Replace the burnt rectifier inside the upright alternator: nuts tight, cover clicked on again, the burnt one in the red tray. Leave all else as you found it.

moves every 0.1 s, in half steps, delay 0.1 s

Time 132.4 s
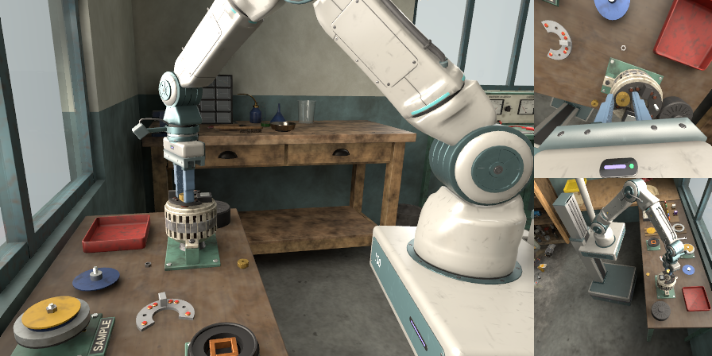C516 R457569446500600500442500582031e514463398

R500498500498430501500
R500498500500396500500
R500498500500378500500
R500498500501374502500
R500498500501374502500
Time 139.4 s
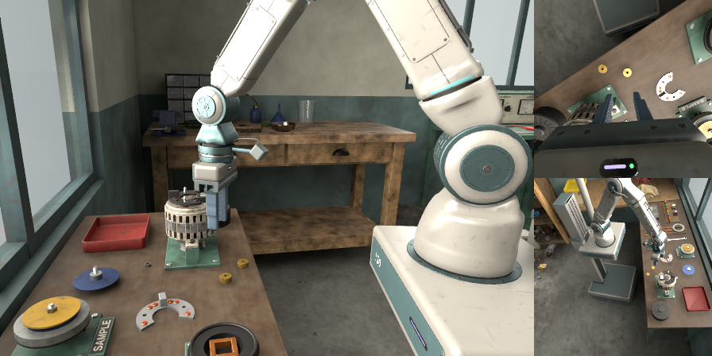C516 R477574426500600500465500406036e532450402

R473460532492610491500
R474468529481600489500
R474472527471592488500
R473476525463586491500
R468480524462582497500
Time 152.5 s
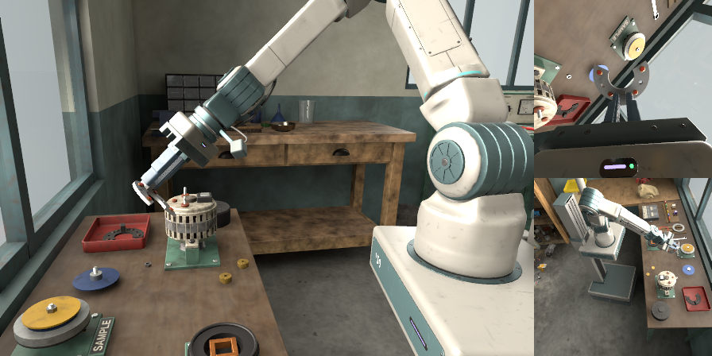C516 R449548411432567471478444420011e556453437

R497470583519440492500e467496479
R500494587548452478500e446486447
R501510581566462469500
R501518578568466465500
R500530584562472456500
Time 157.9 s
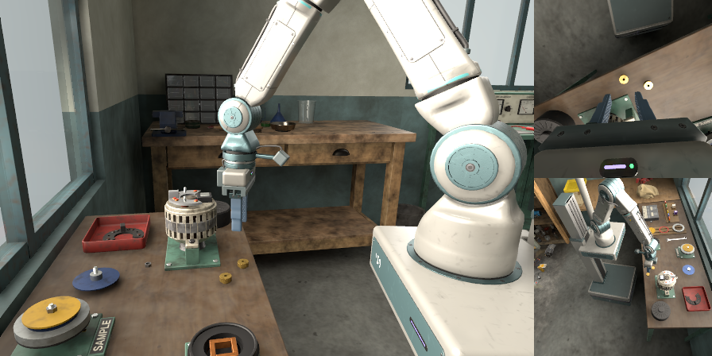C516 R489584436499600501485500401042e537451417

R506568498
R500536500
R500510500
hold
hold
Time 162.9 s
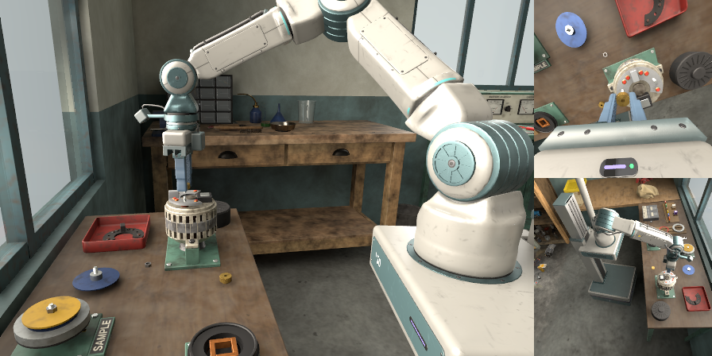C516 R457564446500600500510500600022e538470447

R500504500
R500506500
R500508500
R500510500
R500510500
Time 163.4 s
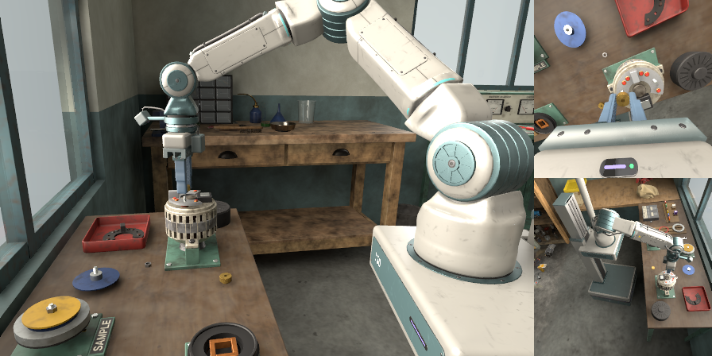C516 R457565446501600500510500600022e538471447

R499510498
R499510498
R500510500
R501510502
R501510502
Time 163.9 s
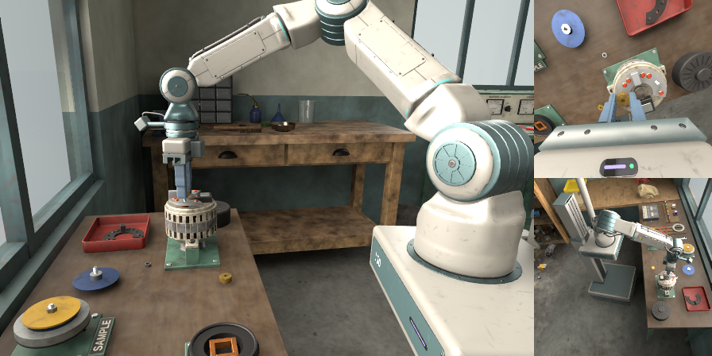C516 R457568446501600500510500600022e537472448

R500510500
R500510500
R500510500
R500500500
hold
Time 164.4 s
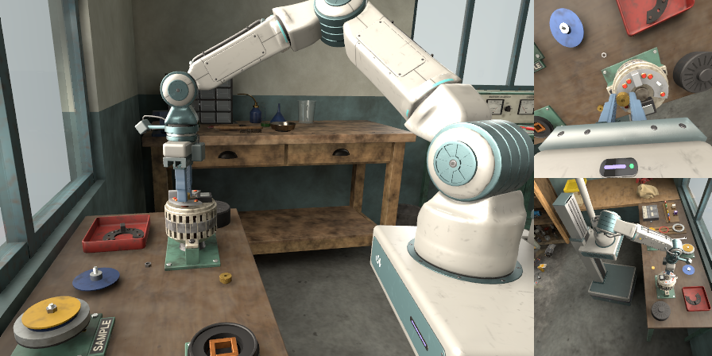C516 R457569446500600500510500600022e536473448

hold
hold
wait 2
R501502502499518503500
R501502502499540503500
R501502502500576500500
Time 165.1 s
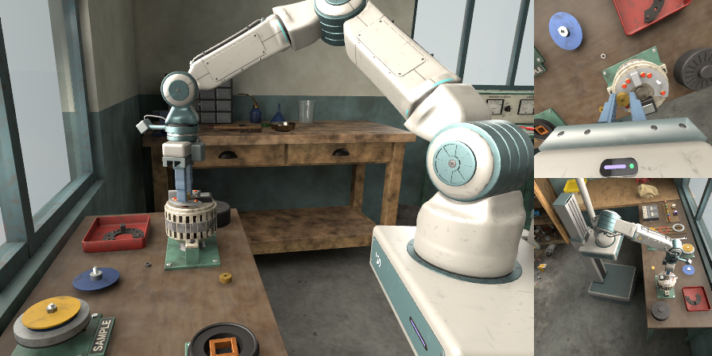C516 R457569446499600500518500598022e537472448

R501502502499606498500
R501502502500624500500
R501502502500626500500
R501502502500626500500
R501502502498626501500
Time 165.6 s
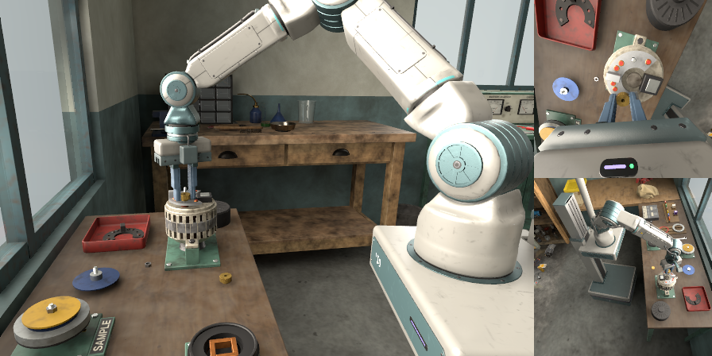C516 R457569446500600500591500541022e534466440

R501502502498626501500
R501502502500626500500
R501502502499626498500
R501502502499626498500
R501502502499626498500e486492471
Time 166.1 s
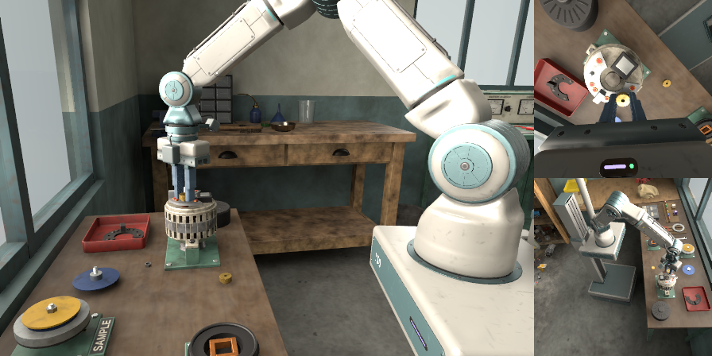C516 R457569446499600500576500436022e529462429

R501502502499626498500
R501502502497626499500
R501502502497626499500
R501502502497626499500
R501502502497626499500
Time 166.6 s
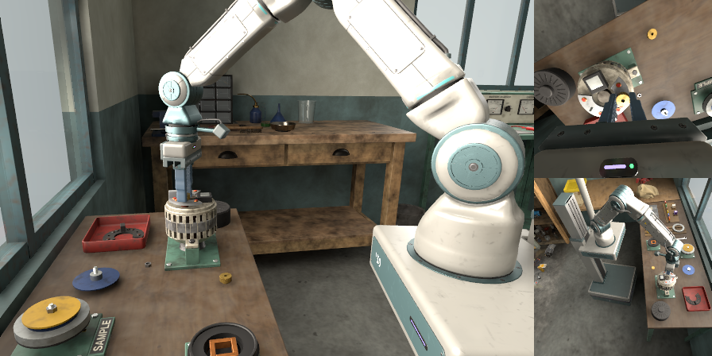C516 R457569446499600500475500403022e526460421

R501502502499626498500
R501502502499626498500
R501502502497626499500
R501502502497626499500
R501502502500626500500
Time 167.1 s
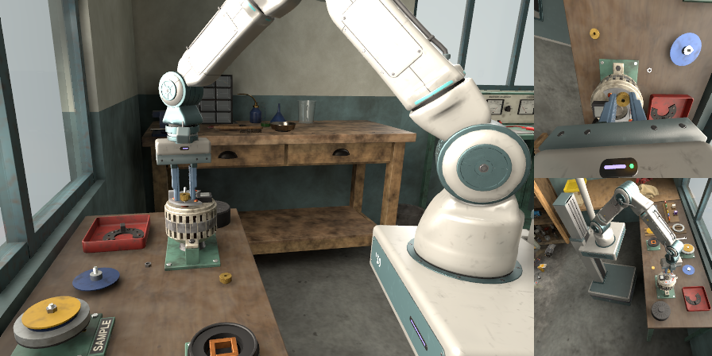C516 R457569446500600499402500481022e521460412

R501502502500626500500
R501502502499626498500
R501502502499624498500
R501502502499624498500
R501502502499626498500e483512471
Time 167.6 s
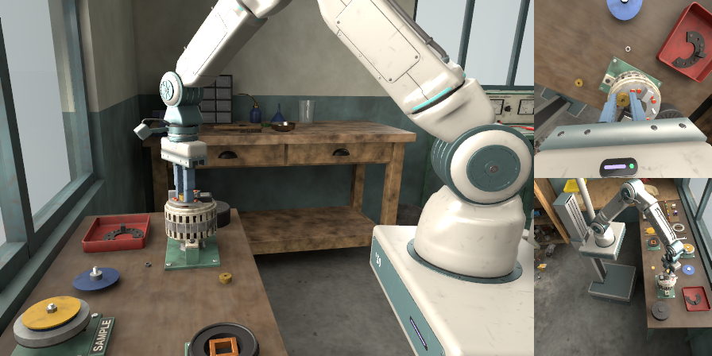C516 R457569446499600500440500580022e516461402

R501502502499626498500
R501502502497626499500
R501502502497626499500
R501502502497618499500
R499500503499576498500e480518473
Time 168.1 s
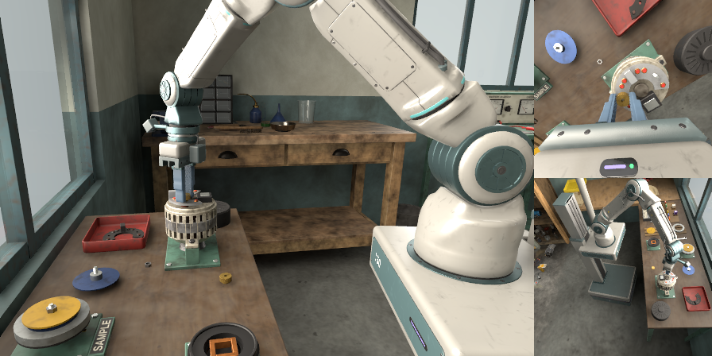C516 R457569446499600500554500584022e511465392

hold
hold
R499500503500500500500
hold
R500500500
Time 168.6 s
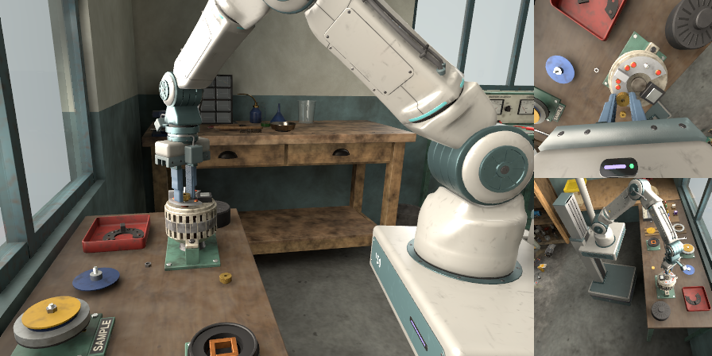C516 R457569446500600500565500576022e509466390

hold
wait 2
R499500503500478500511
R499500503500452500500
R499500503501418502500
R499500503501390502500
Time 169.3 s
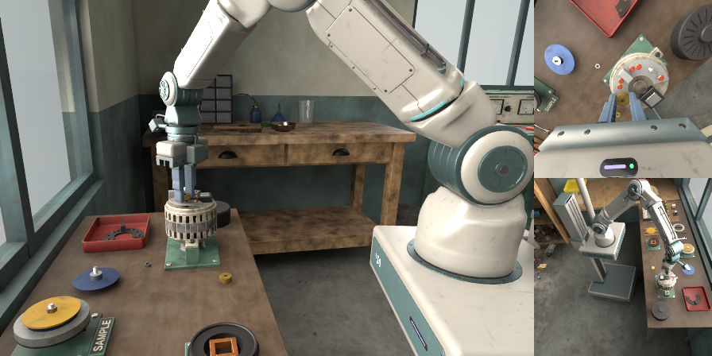C516 R457569446500600500547500588022e510466391

R499500503503376501500
R500500500501372502500
R501500497501374502500
R500498500500374500500
R500498500502374499500
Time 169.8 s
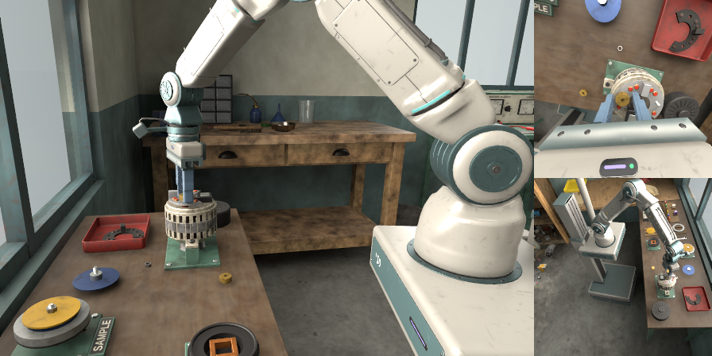C516 R457570446499600500443500582033e515462400

R500500500501374502500
R502500499501376502500
R501500502501376502500
R500500500502374499500
R500500500502374499500
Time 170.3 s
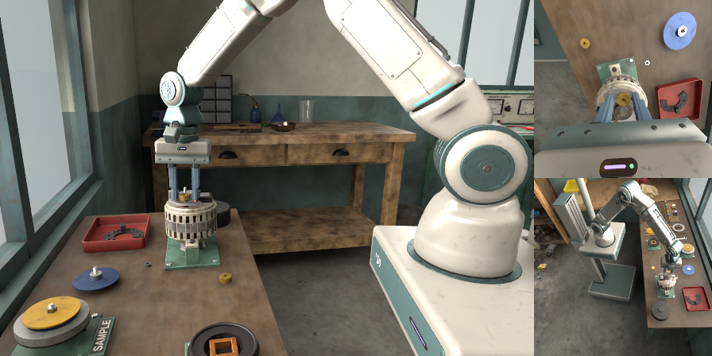C516 R457570446499600500401499484033e520460408

R500500500500374500500e520498542
R500500500500374500500
R501500502500376500500
R499500498501376502500
R500500500501374502500
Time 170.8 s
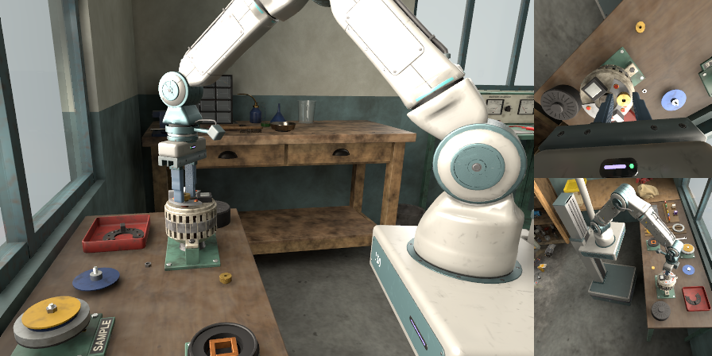C516 R457570446500600500471500404033e524460418

R500500500500374500500
R500500500502374499500
R500500500503374501500
R502500499501376502500
R502500499500376500500
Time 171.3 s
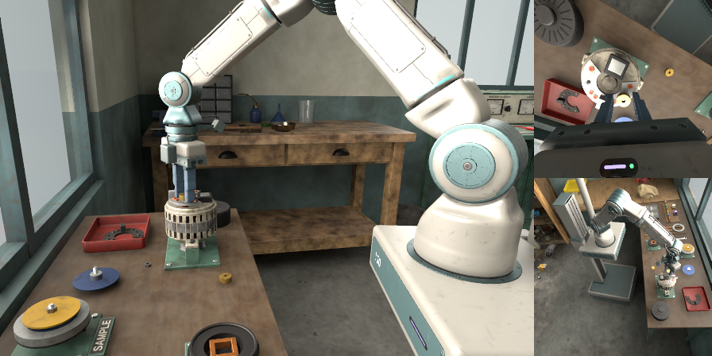C516 R457570446499600500574501433033e528461426

R500500500500374500500
R500500500500374500500e519518543
R500500500502376499500
R501500502503376501500
R500500500501374502500
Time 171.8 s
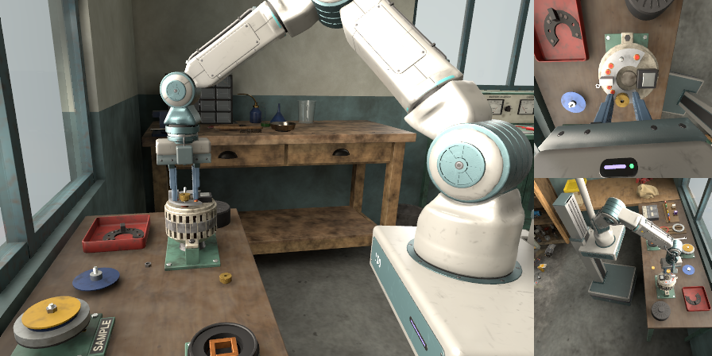C516 R457570446500600500593500537033e532465436

R500500500500374500500
R500500500500374500500
R499500498500382500500
R502500499500424500500
hold
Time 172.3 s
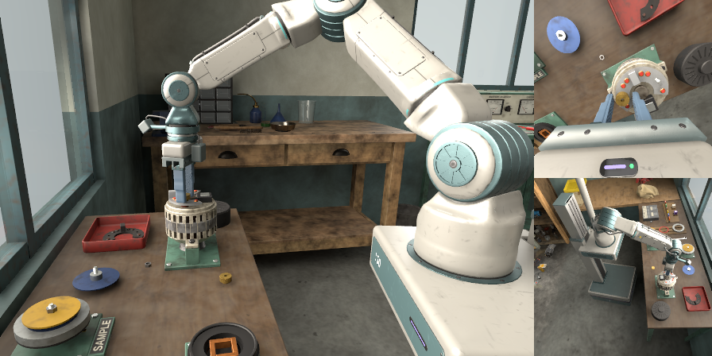C516 R457569446500600500509500600033e536471447

R500500500500496500500
hold
R500502500500502500467
R500502500500506500500
R499500498500518500500
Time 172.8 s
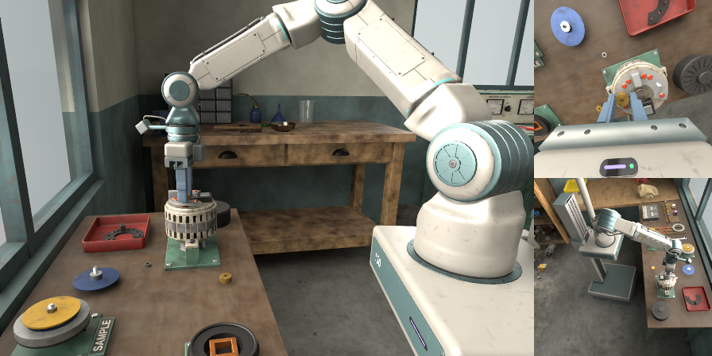C516 R457570446499600500507500600022e536471447

R498500501500556500500e492492488
R498500501500596500500
R498500501500618500500
R498500501499622498500
R499500503500622500500
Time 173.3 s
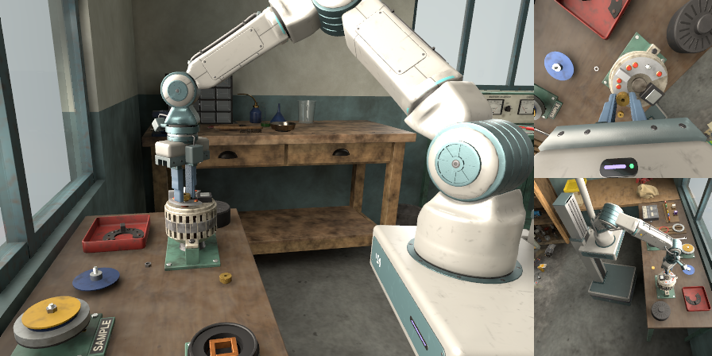C516 R457570446500600500569500573022e534468442

R499500503500622500500
R499500503500622500500
R499500503500622500500
R499500503500622500500
R501500502500622500500
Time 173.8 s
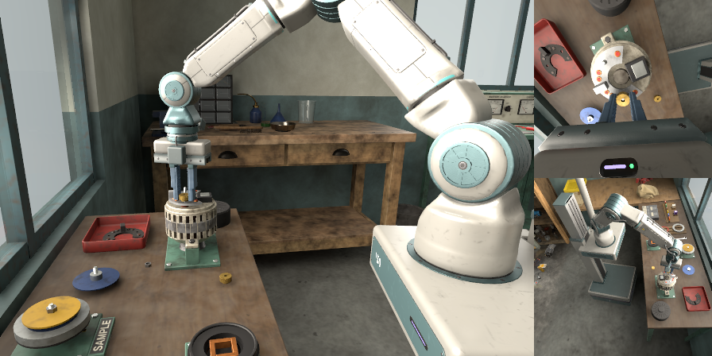C516 R457570446500600500596500474022e530463432

R501500502500622500500
R501500502500622500500
R501500502500620500500
R501500502499620498500
R501500502499620498500e488498474
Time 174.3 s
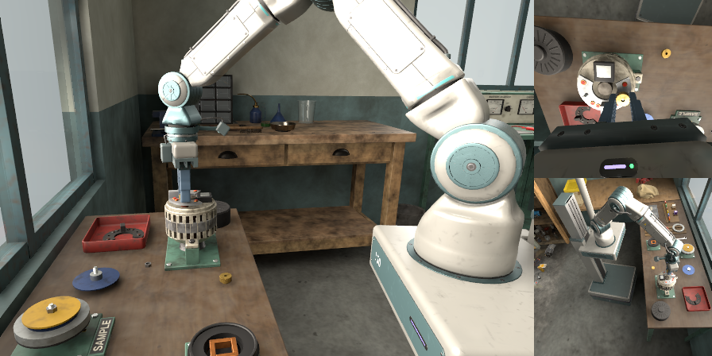C516 R457570446500600500522500402022e526461423

R501500502500622500500
R501500502498622501500
R501500502497622499500
R501500502497620499500
R501500502500620500500
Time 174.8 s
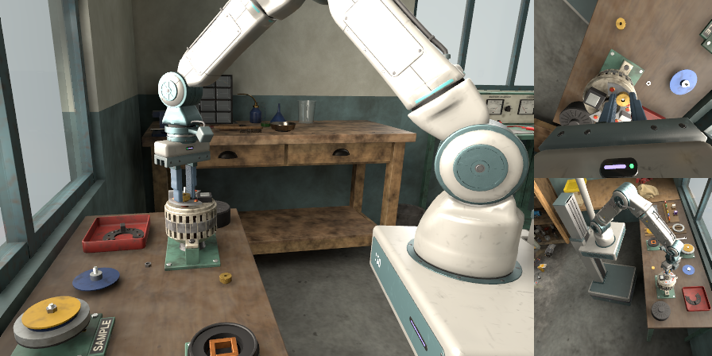C516 R457570446500600500418500443022e522460413

R501500502500620500500
R500500500500622500500
R500500500500622500500
R500500500498620501500
R500500500498620501500
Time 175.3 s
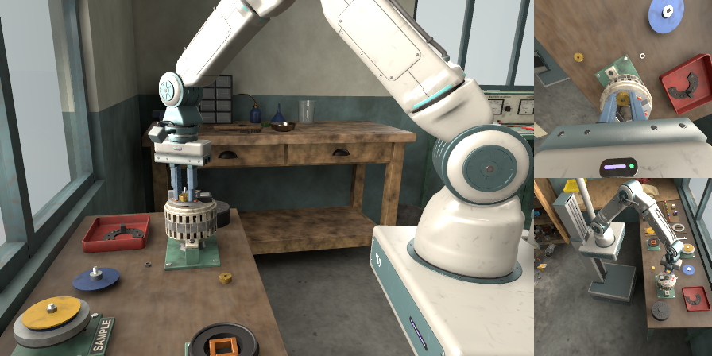C516 R457570446500600500407500536022e518461406

R500500500499620498500
R498500501499622498500
R498500501499620498500
R498500501499620498500
R498500501499620498500
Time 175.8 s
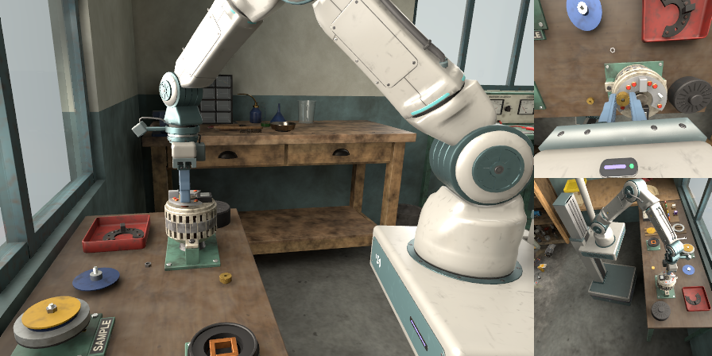C516 R458570446500600500498500600022e512464396

R498500501499622498500
R499500503500614500500e476522461
R498500501500572500500
R498500501500528500500
hold
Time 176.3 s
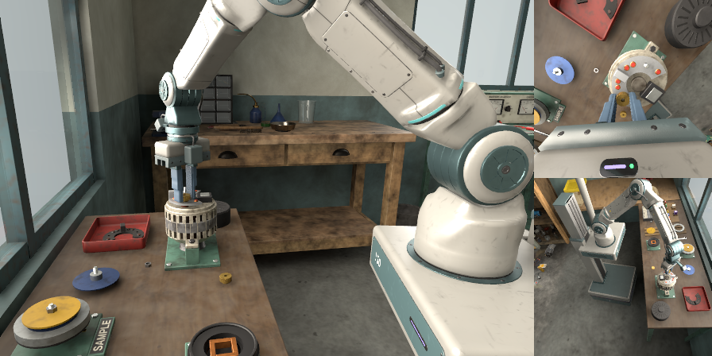C516 R458569446500600500567500574022e508467388

hold
R499500503500476500511
R499500503500450500500
R499500503500416500500
R500500500500390500500
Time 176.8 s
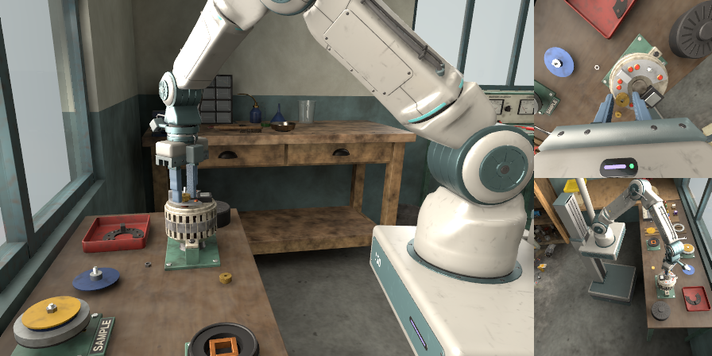C516 R457569447500600500550500587033e509467390

R499498498501376502500
R500500500501374502500
R502500499501374502500
R502500499500374500500
R500500500500374500500
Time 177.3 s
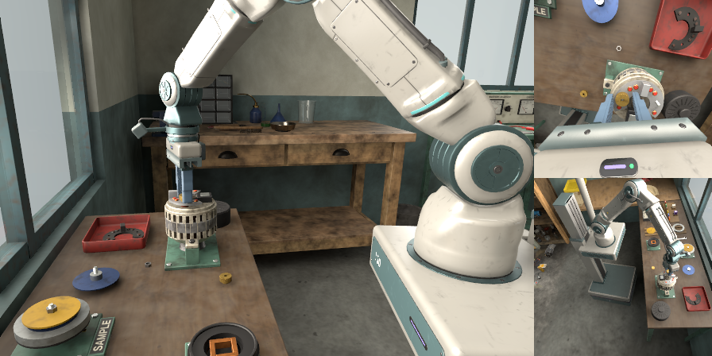C516 R457570446500600500445500584033e514463398

R498500501500374500500
R500500500501374502500
R502498499501376502500
R502498499500376500500
R500500500500374500500
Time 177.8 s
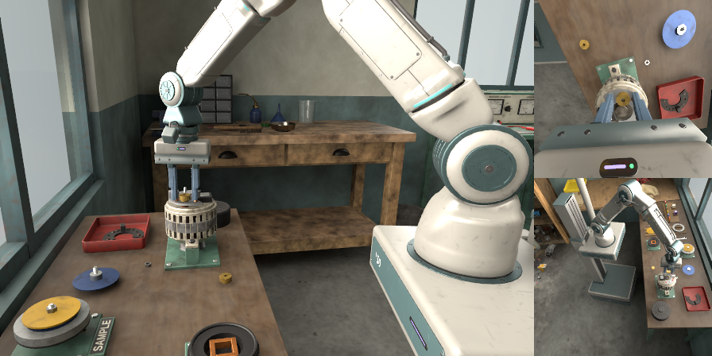C516 R457569446500600500401500487033e519460407

R498502501500374500500
R500500500501374502500
R500500500501374502500
R500500500500376500500
R501500502502376499500
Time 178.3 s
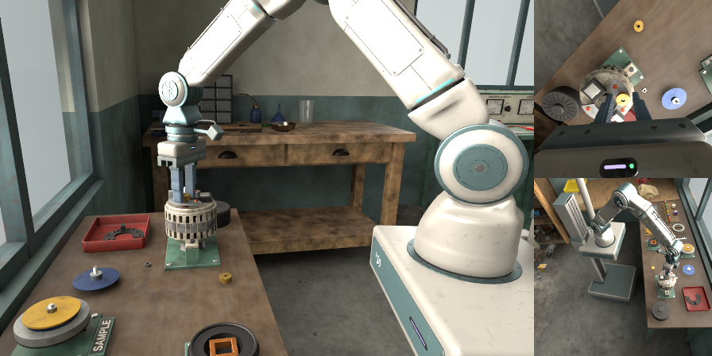C516 R457570446499600500469500405033e523460415

R500500500502374499500
R502500499500374500500
R500500500500374500500
R500500500501376502500
R500500500501376502500
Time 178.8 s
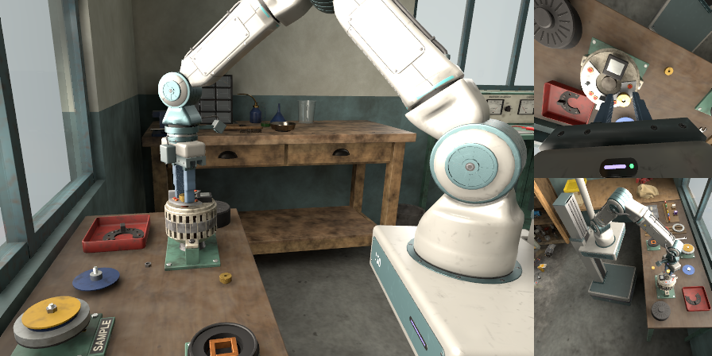C516 R457570446500600500572500431033e527461424

R502500499500374500500
R500500500500374500500
R500500500500374500500
R500500500500374500500e519518543
R500500500500374500500
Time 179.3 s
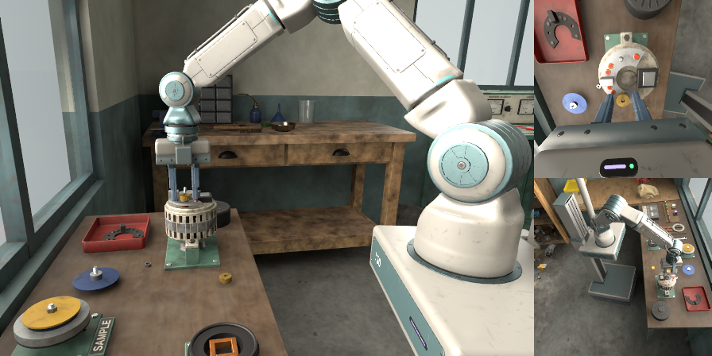C516 R457570446500600500594500535033e531464433

R500500500501376502500
R500500500501376502500
R502500499500382500500e517528544
R501500502500424500500
R501500502500470500500
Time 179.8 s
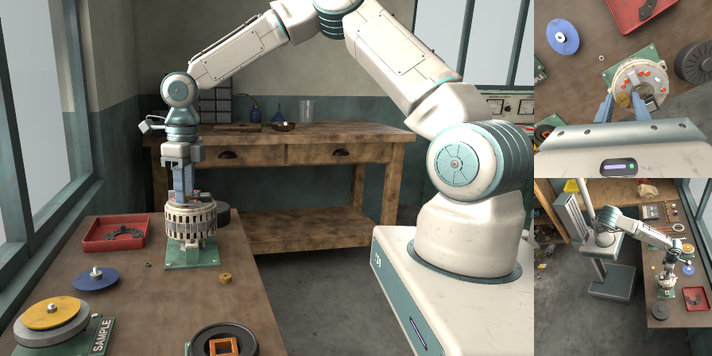C516 R457570446500600500514500599033e535469444

hold
R499500498
R498500501500502500467
R500500500500506500500
R500500500500518500500
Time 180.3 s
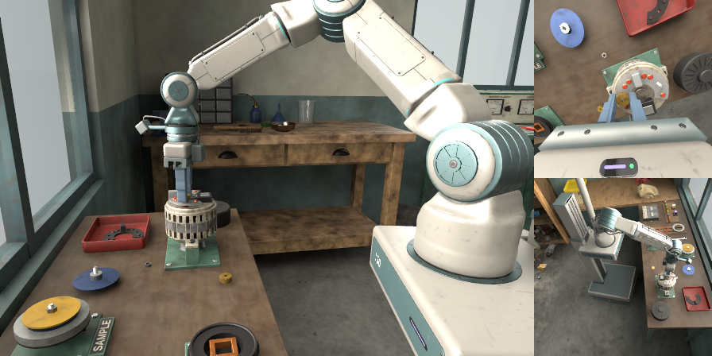C516 R457570446500600500510500599022e536470445

R500500500500558500500
R500500500500596500500
R500500500500616500500
R500500500500620500500
R500500500500622500500
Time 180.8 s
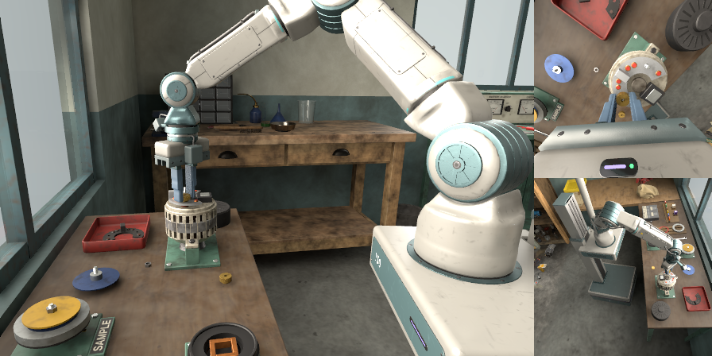C516 R457570446500600500571500570022e534467440

R500500500500622500500e487486470
R500500500500620500500
R500500500500620500500
R500500500500620500500
R500500500498620501500
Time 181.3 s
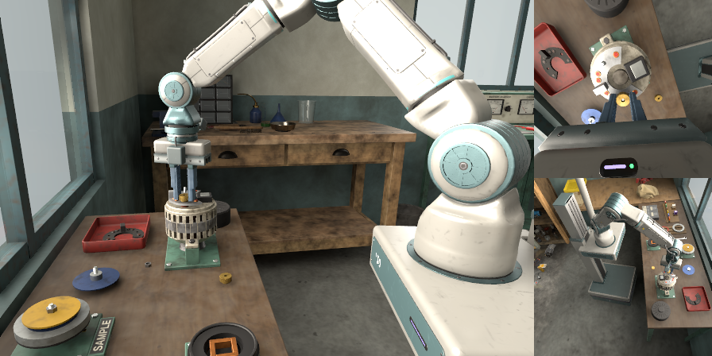C516 R457570446500600500596500470022e530463431

R500500500498620501500
R500500500500622500500
R500500500499622498500
R500500500499620498500
R500500500499620498500
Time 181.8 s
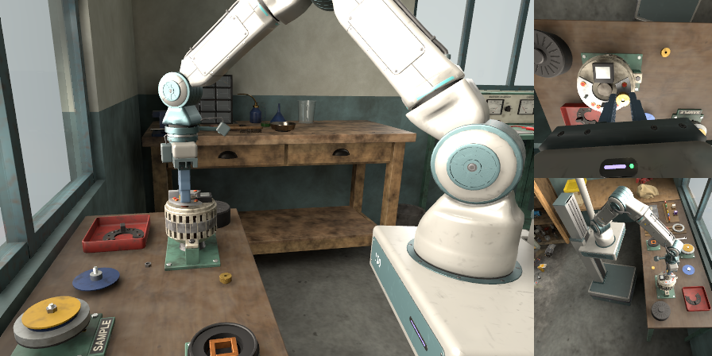C516 R457570446500600500519500402022e526461422

R500500500499620498500
R500500500500620500500
R500500500498620501500
R500500500498622501500
R500498500500622500500
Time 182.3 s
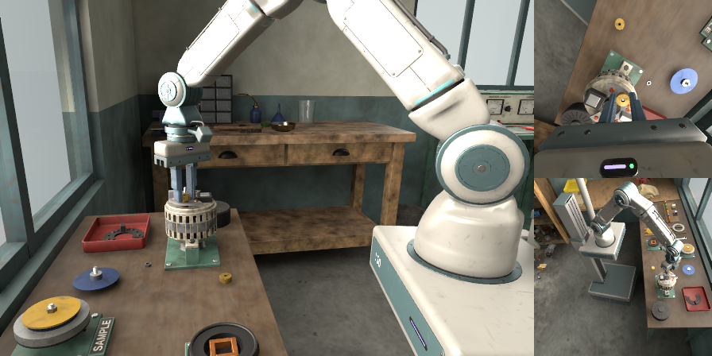C516 R457570446500600500423500436022e522460413

R500498500498620501500
R500498500498620501500
R500498500499620498500
R500498500499620498500
R500498500500620500500
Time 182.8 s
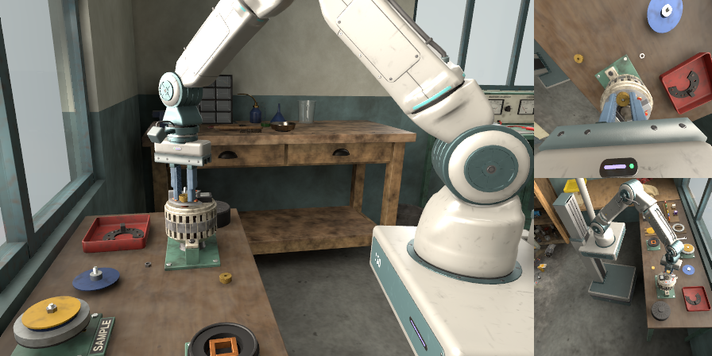C516 R457570446500600500412500548022e516461403

R500498500500622500500
R500498500499622498500
R500498500499620498500
R500498500499620498500e482512473
R500498500499620498500
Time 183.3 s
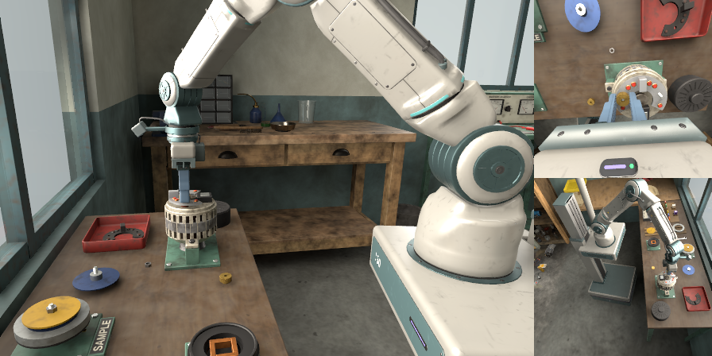C516 R457570446500600500490500599022e513464396

R500498500499620498500
R500500500499612498500e474528457
R500498500500574500500
R498498501500530500500
hold
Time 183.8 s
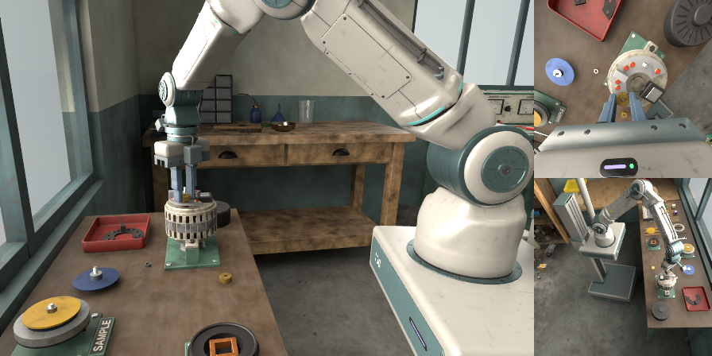C516 R457570446500600500570500572022e507469387

hold
R498498501500492500510
R498498501500480500500
R503500501500442500500
R503502501500402500500
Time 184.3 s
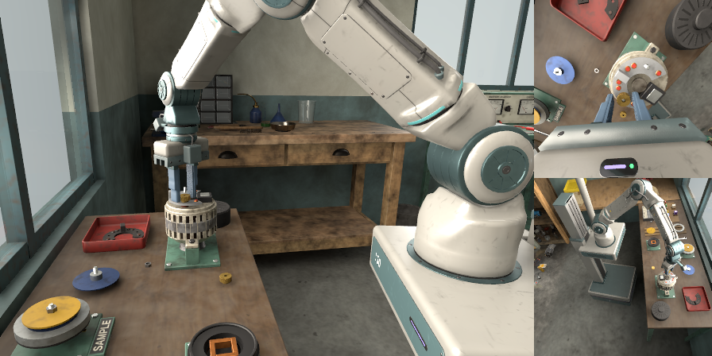C516 R457569446500600500562500578032e508468387

R502500499501382502500
R500500500501378502500
R500500500500378500500
R500500500500376500500
R500500500500378500500
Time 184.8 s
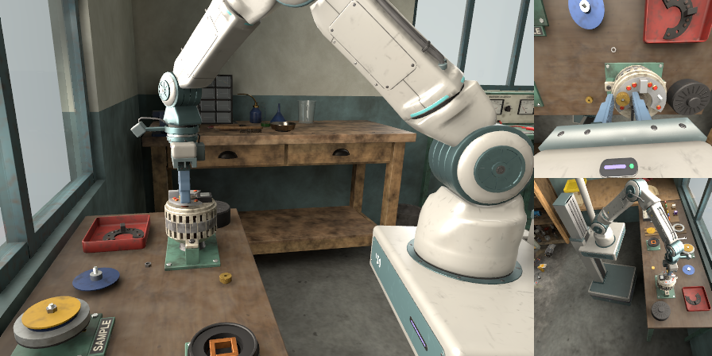C516 R457570446500600500463500593032e512464395

R502498499500378500500
R500498500500378500500
R500500500501378502500
R501500502501378502500
R500500500500376500500
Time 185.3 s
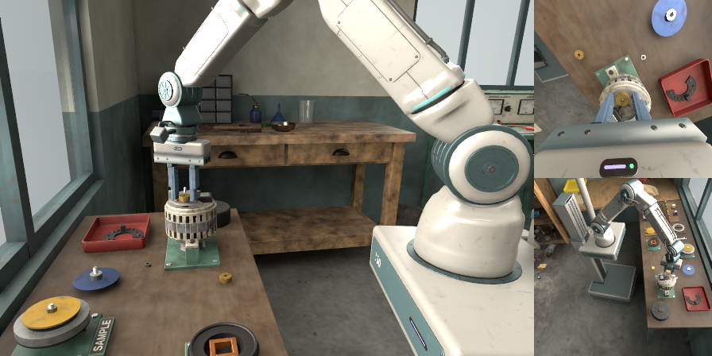C516 R457570446500600500400500510032e517461404

R500500500500376500500
R500500500500378500500
R501500502500378500500
R500500500500378500500
R500500500500378500500
